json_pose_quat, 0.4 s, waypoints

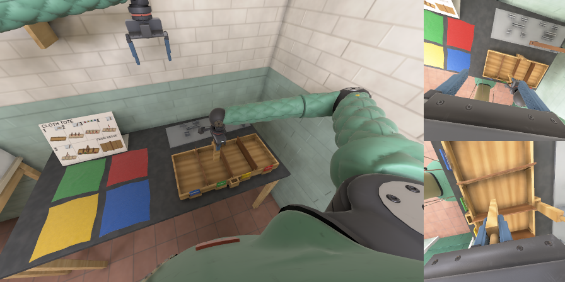R 599 -231 249, 0 0 -100, 100 -2 0, 17. L 795 -26 659, 0 0 -100, 0 -100 0, 110. Base. Head -20 48. Camera 141 -31 863, 62 -23 -75, -34 -94 0
{"right": {"position": [0.599, -0.231, 0.249], "rotation": [0.001, 0.715, 0.700, 0.001], "gripper": 0.017}, "left": {"position": [0.795, -0.026, 0.659], "rotation": [0.001, -1.000, 0.000, 0.001], "gripper": 0.110}, "base": [0.000, 0.000, 0.000], "head": [-0.350, 0.837]}

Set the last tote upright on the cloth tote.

{"right": {"position": [0.458, -0.293, 0.232], "rotation": [0.001, 0.715, 0.700, 0.000], "gripper": 0.000}}
